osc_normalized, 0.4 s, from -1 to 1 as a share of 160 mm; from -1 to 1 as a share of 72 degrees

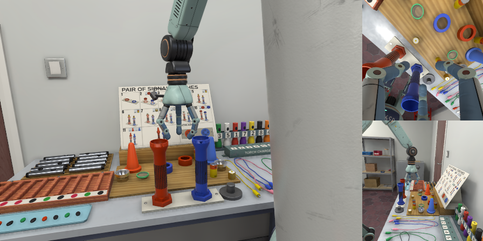R 454 23 183, 0 1 -100, 5 -100 -1, 58, tips 0 -37 147, 32 19 146, -32 19 147. Base. Camera -134 303 351, 88 -43 -19, -45 -89 -3

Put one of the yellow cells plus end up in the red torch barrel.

[0.038, -0.390, -0.426, 0.000, 0.000, 0.000, 0.18, 0.000, 0.000, 0.000, 0.000, 0.000, 0.000, 0.000, 0.000, 0.000, 0.000, 0.000, 0.000]
